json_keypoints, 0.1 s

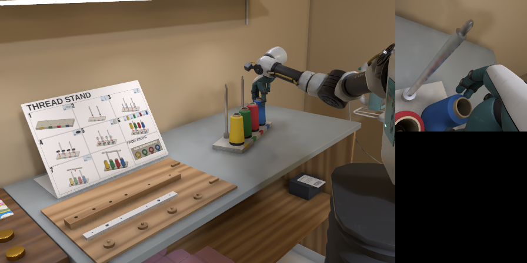R 411 -783 120, 0 0 -100, 50 -87 0, 54, tips 15 12 124, 24 81 125, 6 81 125, -10 40 66, -22 39 59. Base. Camera 234 683 523, 28 -90 -34, -96 -28 -5
{"arm": {"points": [411.0, -783.0, 240.5, 392.4, -751.1, 120.3, 429.8, -815.5, 120.6], "thumb": [14.9, 11.7, 124.3], "index": [23.8, 81.4, 125.4], "middle": [5.8, 81.1, 125.2], "ring": [-10.1, 40.0, 65.9], "little": [-21.7, 39.0, 59.2]}, "base": [0.0, 0.0, 0.000]}

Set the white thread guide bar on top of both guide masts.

{"arm": {"points": [411.0, -782.8, 261.3, 392.4, -750.8, 141.1, 429.9, -815.5, 141.4], "thumb": [15.0, 11.8, 124.3], "index": [23.7, 81.2, 125.4], "middle": [5.8, 81.3, 125.2], "ring": [-10.1, 40.0, 66.0], "little": [-21.1, 39.3, 58.8]}, "base": [0.0, -0.1, 0.000]}
